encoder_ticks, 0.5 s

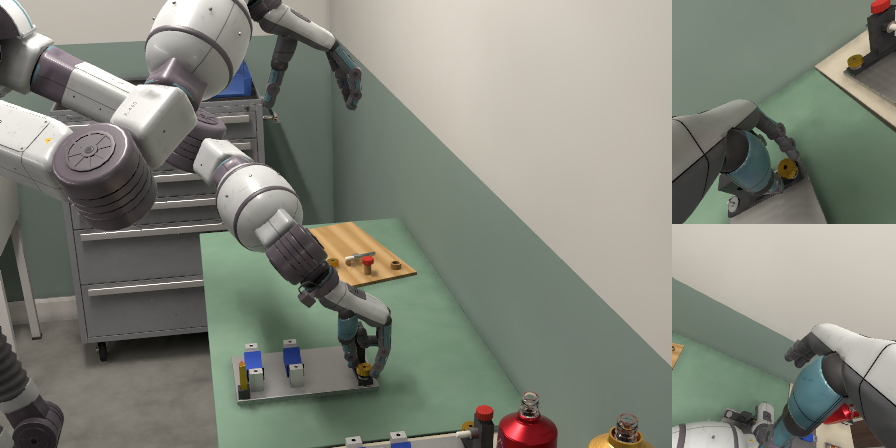R joints 88 37 -50 110 54 -105 54, 700 -123 523, 0 0 -100, 100 0 0, 119, tips 21 -14 152, 30 130 154, 6 130 155. L joints 77 -3 -90 58 30 -71 83, 787 -226 49, 0 1 -100, -99 -15 0, 2, tips 2 -42 153, 42 -73 156, 9 -56 87. Torso joints 545. Camera 699 -1644 892, 3 93 -37, 100 -3 -2
3054,2468,1475,3296,2665,858,2663,119,21,-14,152,30,130,154,6,130,155,2924,2009,1021,2713,2388,1241,2992,2,2,-42,153,42,-73,156,9,-56,87,545

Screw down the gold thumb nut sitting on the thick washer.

3055,2467,1475,3295,2665,858,2663,119,21,-14,152,30,130,154,6,130,155,2924,2009,1021,2713,2388,1241,2991,13,22,-36,152,24,-78,155,9,-56,87,545
